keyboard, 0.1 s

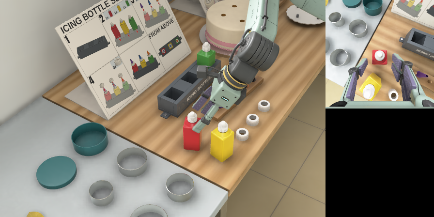R 57 762 818, -50 86 10, 20 0 98, 64. Base. Camera 869, -4 66 75, 100 5 0

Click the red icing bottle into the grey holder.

> a5 f9 w1
